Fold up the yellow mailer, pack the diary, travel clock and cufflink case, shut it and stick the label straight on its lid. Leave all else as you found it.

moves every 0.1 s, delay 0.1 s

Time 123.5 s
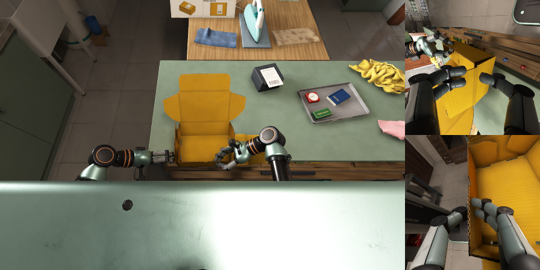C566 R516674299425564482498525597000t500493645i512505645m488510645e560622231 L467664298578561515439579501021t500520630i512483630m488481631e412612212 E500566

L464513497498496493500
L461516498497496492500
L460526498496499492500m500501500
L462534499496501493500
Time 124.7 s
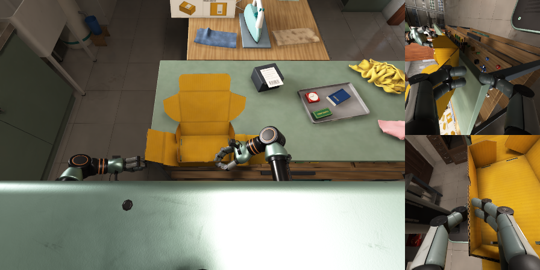C566 R516674299425564482498525597000t500493645i512505645m488510645e560622231 L439683298586549514452587492020t500520630i512483630m488482631e401611224 E500566

L498495517499500507500
L499495523499500505500
L500498526
L500499528
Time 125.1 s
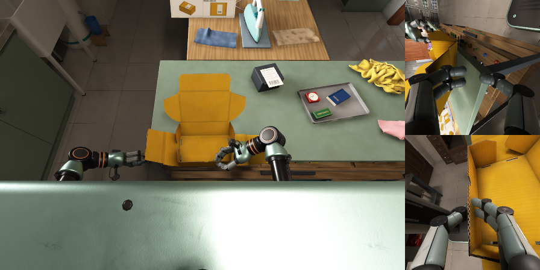C566 R516674299425564482498525597000t500493645i512505645m488510645e560622231 L439682306583554514447584491020t500520630i512483630m488482631e402612231 E500566

L502496526
L512484517
L523472505501500499500
L530471499504499499500
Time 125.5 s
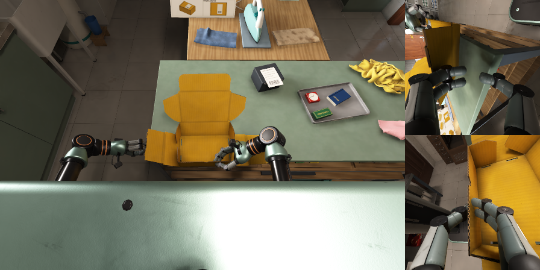C566 R516674298425564482498526597000t500493645i512505645m488510645e560622231 L442678315583554514447584491020t500520630i512483630m488482631e404613234 E500566

L533477499506499501500
L538480501505503506500
L542481502505507511500i500499500
L540486503505509512500
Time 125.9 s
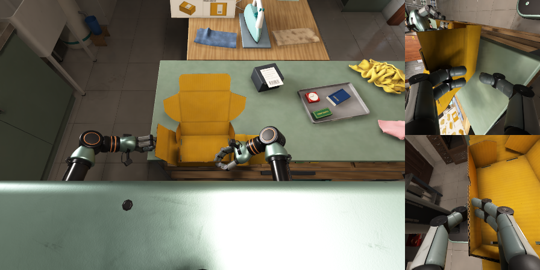C566 R516674299425564482498525597000t500493645i512505645m488510645e560622231 L457668316580558515442581498020t500520630i512483630m488482631e413617229 E500566

L533493502505508511500t500504500i500495501m500496500
L526497502506505511500i500493501m500495500
L519500500507501511500t500504500i500492501
L518501500509498511500i500494500
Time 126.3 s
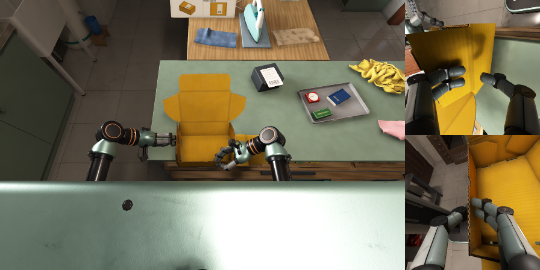C566 R516674298425564482498526597000t500493645i512505645m488510645e560622231 L470666316570570514429570511027t500523630i512479631m488479631e428621228 E500566

L517502500509497511500i500495500
L515504500508497511500
L513506500507497509500
L510509500507497507500
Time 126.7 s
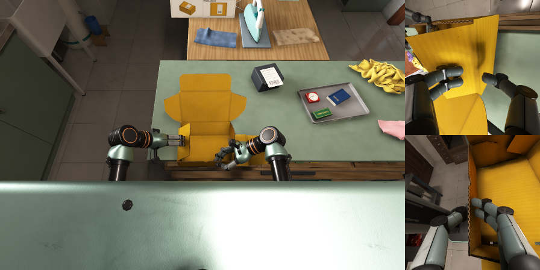C566 R516674299425564482498525597000t500493645i512505645m488510645e560622231 L475667317559577524420557516030t500524630i512477629m488477631e441621224 E500566

L508510499506498505500
L505508499504499503500i500495504
Li500495506
Li500494508
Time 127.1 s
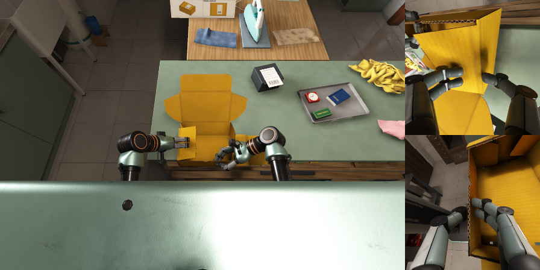C566 R516674299425564482499525597000t500493645i512505645m488510645e560622232 L478669318553578533415550518030t500524630i512478626m488477631e450619220 E500566

hold
Li500494509
Li500493510
hold
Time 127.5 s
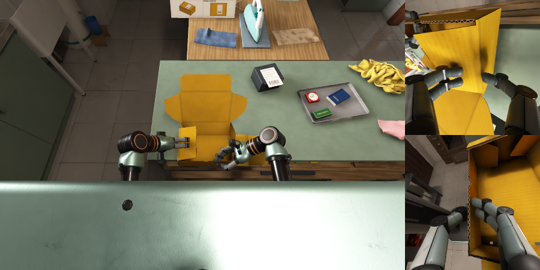C566 R516674299425564482499525597000t500493645i512505645m488510645e560622232 L478669318553578533415550518030t500524630i512478627m488477631e450619220 E500566

R500500500 Li500492510
hold
Li500491510
Li500491509
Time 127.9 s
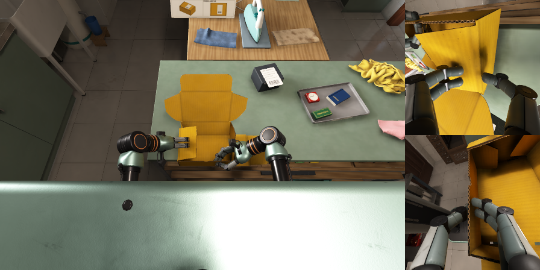C566 R516674299425564482499525597000t500493645i512505645m488510645e560622232 L478668318553578533415550518030t500524630i512478629m488477631e450620220 E500566

R501500501 Li500490509
hold
hold
hold
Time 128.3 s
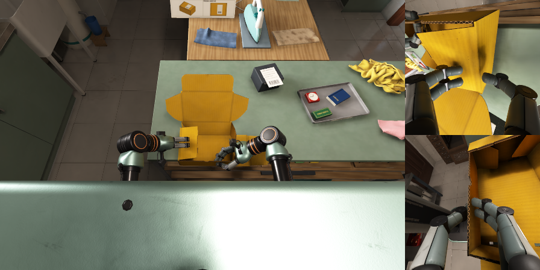C566 R517674299425564482498526597000t500493645i512505645m488510645e560622232 L478668318553578533415550518031t500524630i512476631m488477631e449620220 E500566

Rt500522487i500485492m500481490
Rt500509496i500494497m500492497
Rt500499500i500501500m500501500
Rt500498500i500502500m500502500 Li500492506
Rt500497500i500503500m500503500
Rt500497500i500504500m500504500 Li500493506
Rt500492500i500508501m500507501
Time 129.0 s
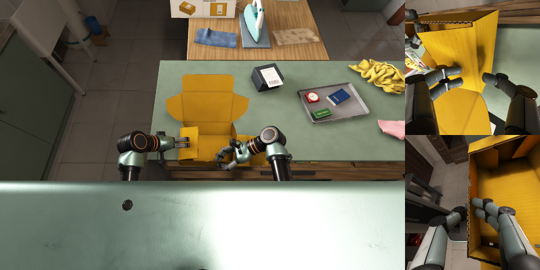C566 R516674299425564482498526597003t500490645i512508645m488512645e560622232 L478669318553578533415550518034t500524630i512471634m488477631e450619220 E500566

Rm500505501 Li500501502
Ri500506501m500502501 Li500502501
Li500504501
R501499499501500500500 Li500505500
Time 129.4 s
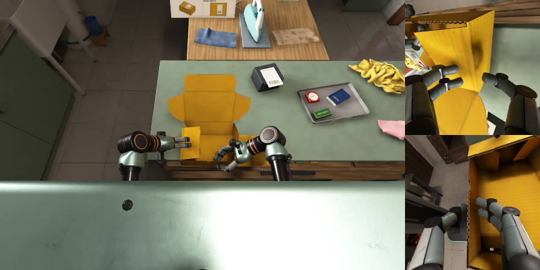C566 R516674299425564482498526597017t500483645i512515646m488517647e560622232 L478669318553578533415550518034t500524630i512470634m488477631e450619220 E500566

R503497497508500501500i500501500 Li500506500
R506495495516500501500 Li500508499
R508493495520501501500 Li500509499
R509491495520501500500 Li500509499
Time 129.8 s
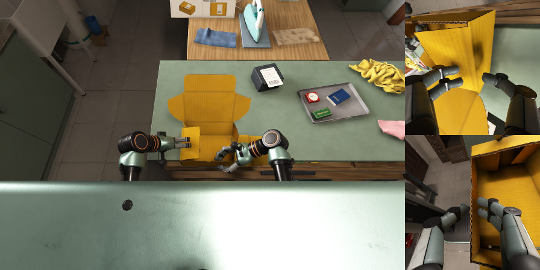C566 R518673298424565492498510599017t500482645i512517647m488517647e563621222 L478669318553578533415550518033t500524630i512471633m488477631e450619220 E500566

R514488494515501500500 Li500510498
R518484495508500500500t500496500i500504500m500504500 Li500511498
R521483507503500501500t500488500i500512500m500512500
R523484521500500504500t500480500i500520500m500520500 Li500510498
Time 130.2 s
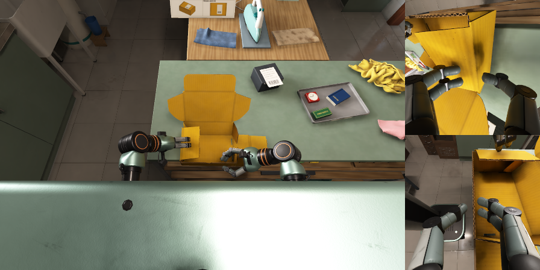C566 R525667296425566505499491600021t500480645i512518647m488518647e574618216 L478669318553578533415550517031t500524630i512475631m488477631e450619220 E500566

R530494529498500510500t500475500i500525500m500525500 Li500509499
R537507532496499516500t500473500i500528500m500528500 Li500508499
R539513531495499518500t500477500i500524500m500524500 Li500507499
R534514527496500516500t500485500
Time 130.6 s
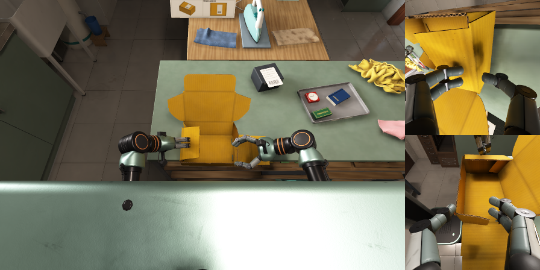C566 R539666309414551502499495600077t500452646i512546647m488546647e588617233 L478669318553578533415550517029t500524630i512478630m488477631e450619220 E500566

R526513521497500513500m500508499 Li500505500
R519511515497500509500
R511506509498500505500 Li500504502
R503502503 Li500503502
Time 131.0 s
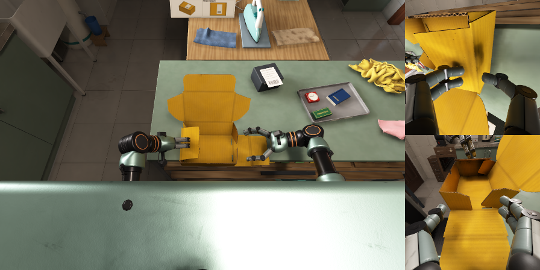C566 R549671317406535500500500600099t500442646i512557647m488558647e589616248 L478669318553578533415550517029t500524630i512479629m488477631e450619219 E500566

R499500500500500500500
R499500499 Li500502502
Li500502502
hold
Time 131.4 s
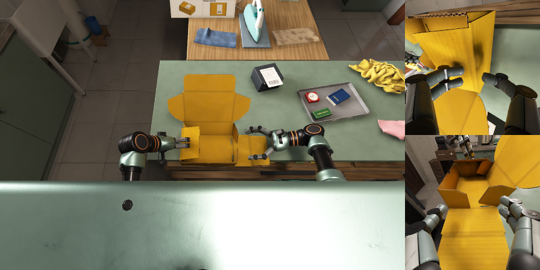C566 R550671318406534499499500600099t500441646i512557647m488558646e589616249 L478669318553578533415550517029t500524630i512479629m488477631e450619219 E500566

Li500501503
R499499499
R499498498 Li500500503
hold
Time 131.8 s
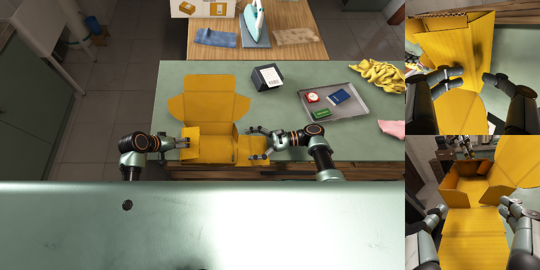C566 R550671317406534499499500600099t500441646i512557647m488558646e589616248 L478669318553578533415550517029t500524630i512479630m488477631e450619219 E500566

R500499499 Li500500503
hold
Li500499503
Rt500499500i500501500
Rt500491498i500509498m500508499
Rt500476493i500524494m500524494 Li500498503
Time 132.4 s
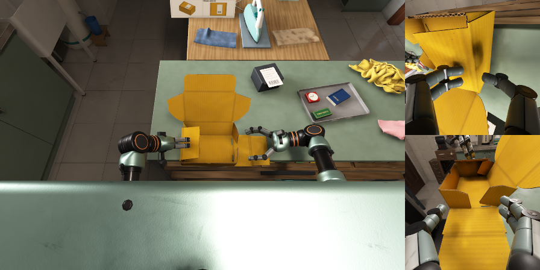C566 R550671317406534499499500600099t500441646i512557647m488558646e590616248 L478669318553578533415550518030t500524630i512478630m488477631e450619219 E500566

Rt500464486i500537487m500533489
Rt500467483i500536483m500533485
Ri500524486m500525486
Rt500489491m500514491 Li500498503
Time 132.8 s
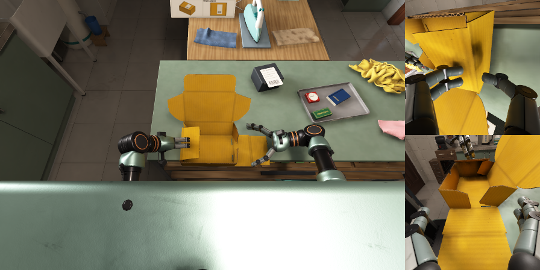C566 R550671317406534499499500600126t500405632i512595634m488592635e590616248 L478669318553578533415550518030t500524630i512478630m488477631e450619219 E500566

Rt500495495
hold
R497502500
R486510501501500499500
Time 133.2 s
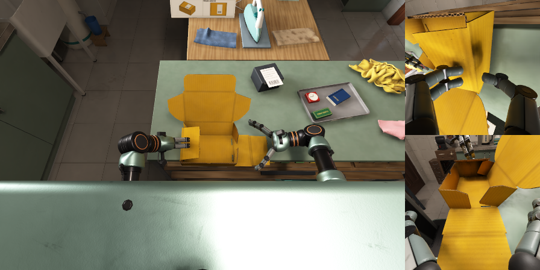C566 R550671317406534499499500600126t500398626i512602629m488602629e589616248 L478669318553578533415550518030t500524630i512477630m488477631e450619219 E500566

R476518502502501498500 Li500497504
R471522502503501498500
R471521502502501498500
R473517502501501498500
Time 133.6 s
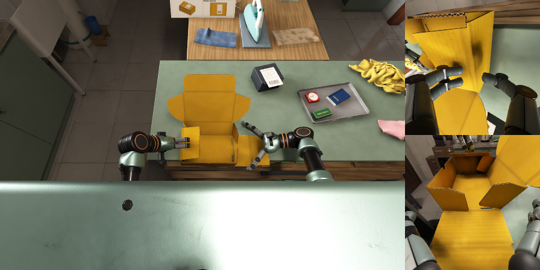C566 R540679318407536501500497600126t500398625i512602629m488602629e581619250 L478669318553578533415550518030t500524630i512477630m488477631e450619219 E500566

R475511501
R478508500
R485506499 L501504498499501500500
R491503498t500504503i500496504m500497502 L500500499497502498500
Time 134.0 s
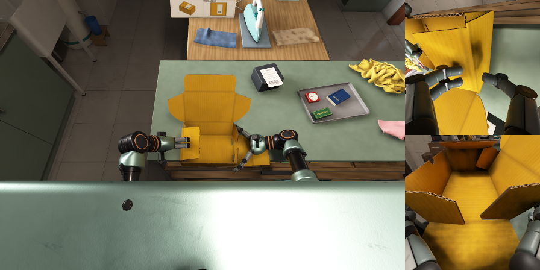C566 R530684319407537503502497600126t500398625i512604627m488602629e575620251 L478669318553578533415550518030t500524630i512477630m488477631e449619220 E500566

R496500496i500495504 L498496500495503495500
R499499495499499500500t500504503 L497494501494504493500
R501499496t500503503i500494505m500498502 L496493501494504493500i500498501
R502498497499499500500i500495504m500498502 L497495500496502496500
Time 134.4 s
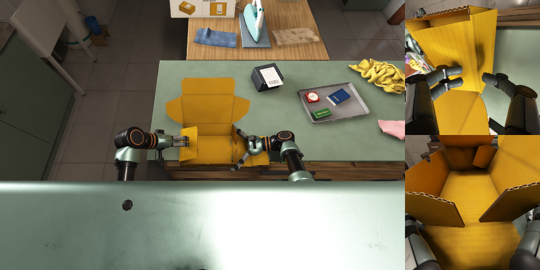C566 R529685318407537503502497600126t500402628i512601629m488599631e574620250 L477667318560576524420557518031t500524630i512476633m488477631e442621225 E500566

R502498496t500502502i500495504m500497502 Li500499500
R503498496499499500500t500502501i500496503 Li500500499
Ri500496503m500498501 Li500500499
R502499498t500502501 Li500500499
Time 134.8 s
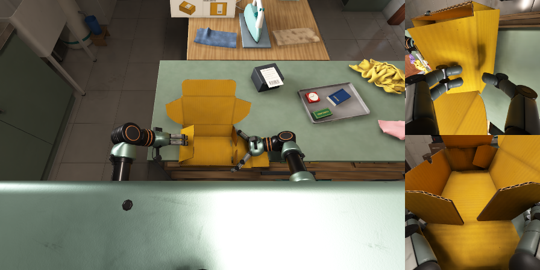C566 R530684317407537501501499600126t500404630i512598632m488596633e575620249 L477666318562576521421559517031t500524630i512476632m488477631e441621226 E500566

R502499498499500499500 Li500500499
R502499498m500499500 Li500500499
R501498498t500501501
R501499498t500502502i500498501m500499501
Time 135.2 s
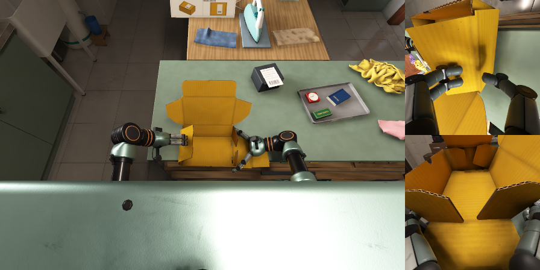C566 R531684316407538501501500600126t500405631i512597633m488595634e576620248 L477666318562576521421559517031t500524630i512476631m488477631e441621226 E500566

Rt500503502i500497501m500498501
Rt500504503i500496502m500497502
Rt500505503i500496502m500496502
Rt500506504i500495503m500496502
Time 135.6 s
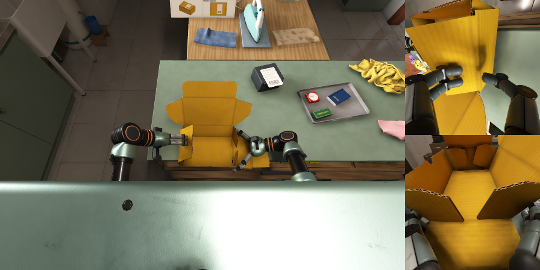C566 R531684316407538501501500600126t500407632i512595634m488593635e576620249 L477666318562576521421559517031t500524630i512476630m488477631e441621226 E500566

Rt500507504i500495503m500496502 Li500501500
Rt500508505i500493504m500494503
Rt500508506i500493504m500494503
Rt500508505i500493504m500495503 L500500499
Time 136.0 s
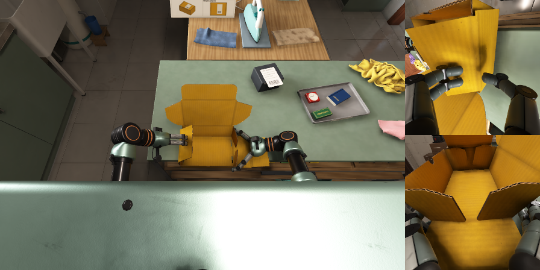C566 R531684316407538500500500600126t500411635i512591636m488587638e576620249 L477666318562576521421559517030t500524630i512477630m488477631e441621226 E500566

Rt500509506i500492504m500494503
Rt500510505i500491504m500494503
Rt500510505i500492504m500493503 Li500499501
Rt500510505i500493504m500492504 L499500499
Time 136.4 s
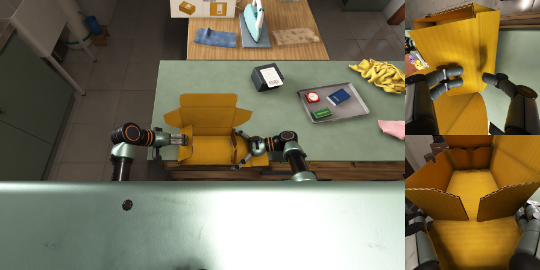C566 R531684316407538500500500600126t500415638i512585638m488583640e576620249 L477666318562576521421559517030t500524630i512478630m488477631e441621226 E500566

Rt500510505m500491504
Rt500510505i500494503m500489505
Rt500511505i500493503m500488505 L500500499
R495500498t500512506i500493504m500486506 L497500499
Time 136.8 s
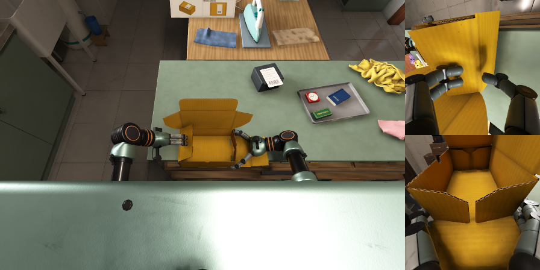C566 R531684316407538500500500600126t500417639i512583640m488581641e576620249 L477667318562576521421559517030t500524630i512477631m488477631e440621226 E500566

R491500498500501500500t500513506i500493504m500485506 L493500499500501500500
R488500497t500515506i500492504m500483506 L490500500
R488500497500501500500t500517507i500490504m500481507 L489500500500501500500
R491500498t500514506i500493504m500482507 L492499500
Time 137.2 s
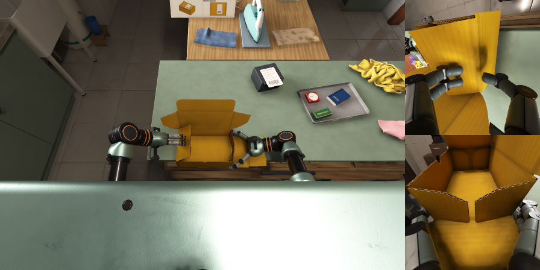C566 R528684316407538501501500600126t500417640i512582641m488580642e574621247 L474667318562576520422559518030t500524630i512477631m488477631e436621227 E500566

R495500499t500511505i500495502m500484506
Rt500508504i500498501m500486505 L500499499
Rt500505503i500499501m500488505
Rt500503502i500501500m500492503 L500500499
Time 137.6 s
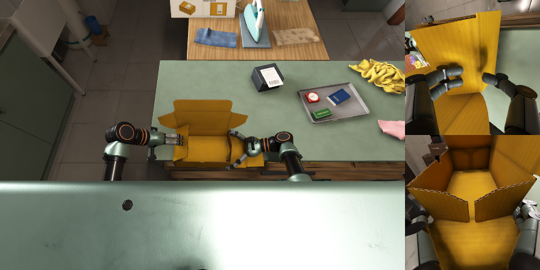C566 R527684316407538502502500600126t500416640i512582641m488580642e573621247 L472666318562576520422559518030t500524630i512478631m488477631e435621227 E500566

Rt500502501i500502499m500495502 L502502497502499502500
Rt500502501i500502499m500497501 L505505495505498506500i500498501
Rt500501500i500498501m500499500 L507507495507497507500
Rt500502501m500499501 L508509497507497506500
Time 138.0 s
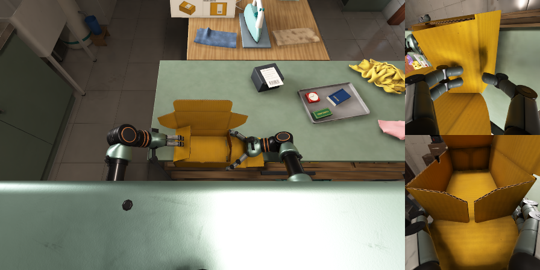C566 R527684316407538502502500600126t500415639i512584640m488581642e573621247 L474668317558578525418554519030t500524630i512477630m488477631e441621222 E500566

Ri500496502m500497502 L506510497506498504500
Rt500505503i500494503m500494503 L503510497504499503500
Rt500506503i500492503m500492503 L500512496502499503500
Ri500493503m500493503 L500514495502499503500
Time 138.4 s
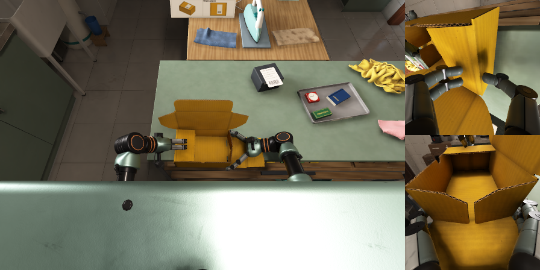C566 R527684316407538502502500600126t500415639i512583641m488581642e573621247 L475671317553578533415548521031t500525630i512476629m488477631e446620219 E500566

Rt500505503i500495503m500495503 L500519494t500499500
Rm500496502 L500524494t500499499i500498504m500501499
L500527493t500497499i500501505m500503499
Rt500503502 L500529492t500496499i500503506
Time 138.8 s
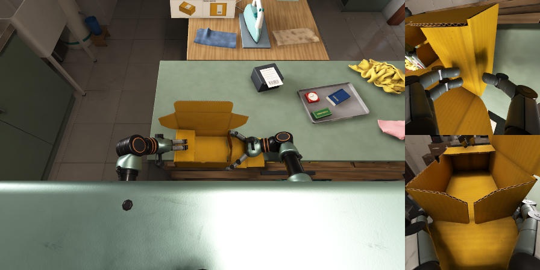C566 R527684316407538502502500600126t500415639i512582641m488581642e573621248 L475673318552578535415548521033t500524629i512471623m488477631e445620219 E500566

Rt500502501i500496502m500498501 L500530491
Rt500501501i500497501m500499500 L501532491
Ri500499500m500500499 L502517501498500503500i500505502m500504499
Rt500501501i500501500m500501499 L501506501490499503500
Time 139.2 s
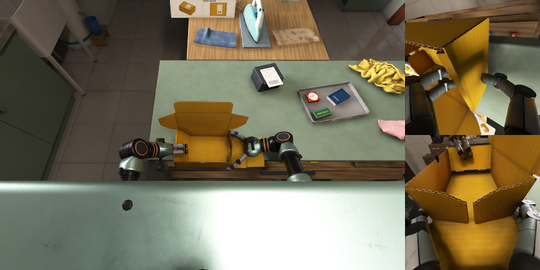C566 R527684316407538502502500600126t500413638i512582642m488581642e573621247 L475680316551580533414547520031t500522628i512473630m488477630e446620219 E500566

L500504500484499504500t500498500i500503499m500504499
Ri500501500m500502500 L499503500482499504500t500497500i500503499
Rm500502499 L499502501486499503500i500503499m500504499
Rt500501500m500502499 Lt500497499i500503500
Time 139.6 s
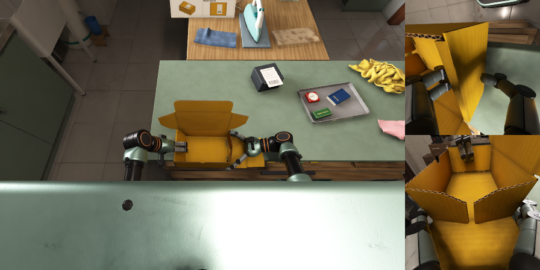C566 R526684316407538501501500600126t500413639i512584641m488583641e573621247 L474682316546588515411545509027t500521628i512475629m488478630e448621229 E500566

L500500499498500499500t500496499m500504499
Ri500499500 L502500498i500503500m500505499
L501499498500501494500t500495499m500505499
Rt500503502i500495502m500498501 L500497499500502488500t500494498i500504499m500506499
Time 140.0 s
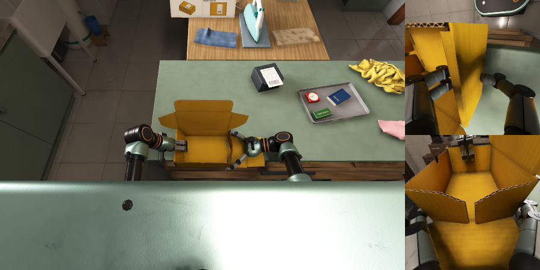C566 R527684316407538501502500600126t500413638i512585640m488584640e573621247 L475682315547587511412547507024t500520628i512478629m488480630e446622230 E500566

Rt500505503i500492504m500496502 L498497500500502485500t500494498i500504499m500506498
Rt500508504i500490505m500493503 L498496500500502485500t500494498i500505499m500507498
Rt500507504m500494503 L498497499500501489500t500494498m500507497
Rt500506503 L500498499t500493499i500505498
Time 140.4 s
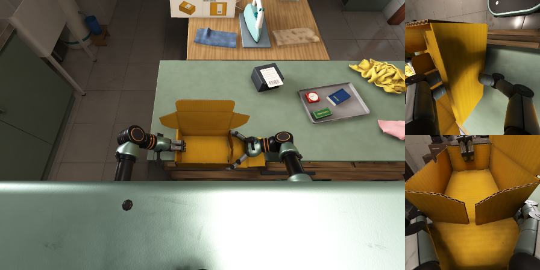C566 R527684316407538502502500600126t500414638i512583641m488582641e574621247 L474681315564576509423563509020t500518627i512480629m488482631e436622231 E500566

L501500499500500503500i500506497m500508496
Rt500505503i500493503 L501502499500499510500t500492499i500506497m500509496
Ri500494503m500497502 L500504500501498514500t500492498i500507497m500510496
Rt500504502i500495502m500497501 L499504500501498516500t500491496i500507497m500510495
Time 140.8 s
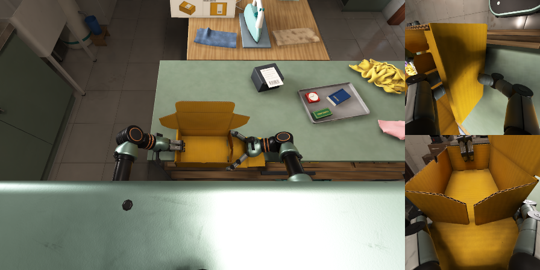C566 R527684316407538502502500600126t500414638i512582641m488581642e573621247 L474682315558581510418557509017t500517628i512482629m488483631e441622230 E500566

Rt500504502i500497502m500498501 L499502500500498512500t500490495i500507497m500510495
Rt500503502i500498501 L499502500500499506500t500489495i500507498m500510496
R499500499500500500500t500502501i500499501m500499501 Lm500510496
Ri500497501 Lt500489494i500507498m500511496
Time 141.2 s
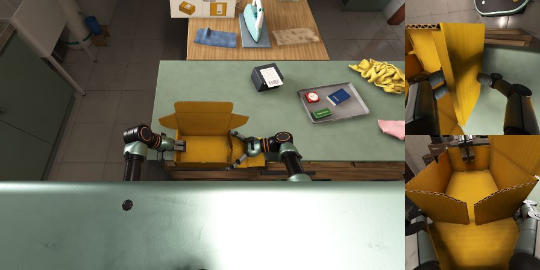C566 R526684316407537502502500600126t500414639i512583641m488582641e573621247 L473683316546588512411545508014t500515629i512483628m488485629e447622230 E500566

Rt500502501i500499501m500499500 L499502499t500488493i500508497m500512495
Rt500501501m500499500 L501500499
L505497499499500498500t500487493i500509497m500513495
Rt500502501i500496502 L505496499499500494500t500486492i500509497
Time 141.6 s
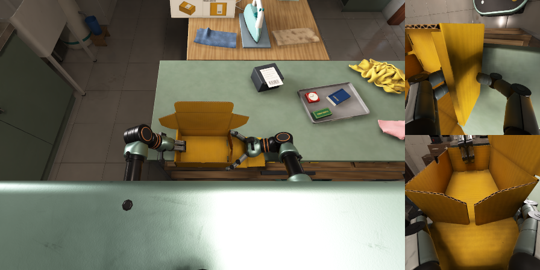C566 R527684316407537502502500600126t500413638i512585640m488583641e573621247 L474683316546588512411545508013t500515629i512484628m488486630e447622230 E500566

R499499499i500496502 L503495499500501488500t500485491i500509497m500512495
Ri500496501 L500495498500502483500t500484490m500512494
Ri500496502m500498501 L498495499500503480500i500510495m500513493
Rt500505503i500493503m500495502 L498496500500502483500i500511493m500515491
